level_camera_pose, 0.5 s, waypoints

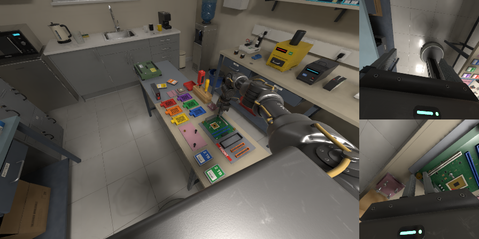R 304 662 617, 0 100 0, 3 0 -100, 20. L -549 266 155, 0 100 0, 92 0 39, 110. Base. Camera 704, 0 77 64, 100 0 0
R576665404500600500503500400020 L363567289500600500592500539110 B500500500

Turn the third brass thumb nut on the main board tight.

R576665404500600500588500452020
